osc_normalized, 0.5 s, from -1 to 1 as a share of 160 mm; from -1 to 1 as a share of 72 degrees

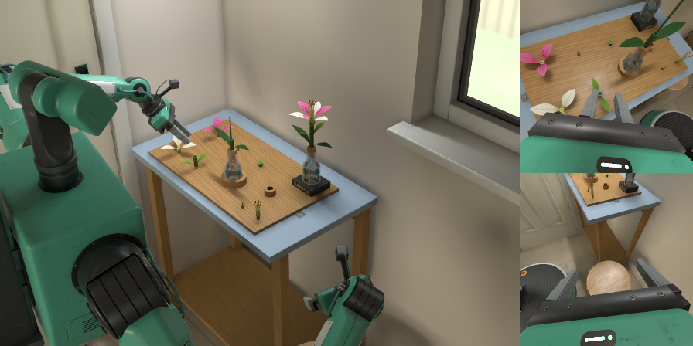R 545 -173 93, 22 75 -62, 97 -16 16, 110. L 541 576 121, 55 -29 -79, -46 -89 1, 30. Base. Camera -153 -1129 1209, 40 73 -56, 86 -50 -3

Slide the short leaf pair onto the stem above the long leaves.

[0.000, 0.000, 0.000, 0.000, 0.000, 0.000, -1.00, 0.018, 0.032, -0.184, -0.001, 0.006, 0.067, 0.45, 0.000, 0.000, 0.000]
